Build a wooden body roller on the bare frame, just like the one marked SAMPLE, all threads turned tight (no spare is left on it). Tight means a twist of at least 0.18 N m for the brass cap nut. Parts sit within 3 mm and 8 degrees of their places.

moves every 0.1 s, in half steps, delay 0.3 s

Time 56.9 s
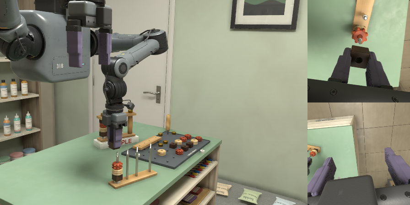C511 R467513418500600500458500409094e400443451 L468597519500600500567500425030e503498575

L502528500
L500528500
L498530500
L500532500
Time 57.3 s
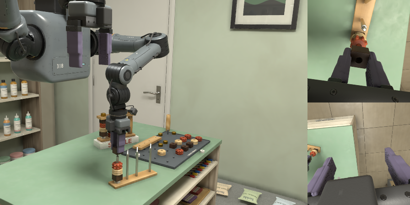C511 R467513418500600500458500409094e399443451 L470603520500600500567500426030e505502577

L500534500500500500510e495514493
L500520500500500500509
hold
hold
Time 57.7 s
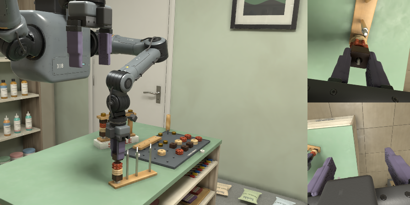C511 R467513418500600500458500409094e400443451 L470610520500600500567500425030e504506576

hold
L500500500
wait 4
L500474500
L502446502
L514428514
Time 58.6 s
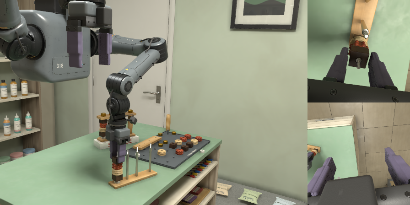C511 R467513418500600500458500409094e399443451 L470612520500600500567500425039e503507575

L526430532500500500512
L544456557
L560486574e534476582
L565500582
